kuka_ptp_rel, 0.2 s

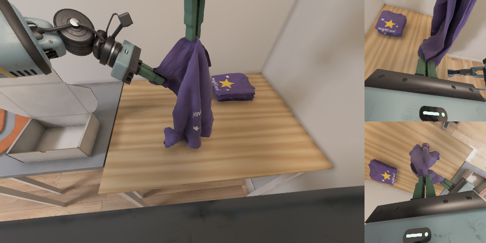R joints 140 14 -86 73 -66 107 -154, 498 -59 429, -1 0 -100, -61 80 0, 5. L joints 128 36 -105 93 -35 45 -58, 529 28 298, -1 -80 -59, -100 2 -1, 3. Torso joints 445. Base. Head -5 52. Camera 167 -7 551, 61 -5 -79, -9 -100 0

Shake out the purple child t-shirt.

R: PTP_REL {A1 -0.19, A2 0.24, A3 -0.36, A4 0.48, A5 0.02, A6 -0.53, A7 3.14}
R: GRIP(7.0)
L: PTP_REL {A1 2.59, A2 1.10, A3 -0.47, A4 0.18, A5 -0.48, A6 3.09, A7 1.84}
L: GRIP(0.0)
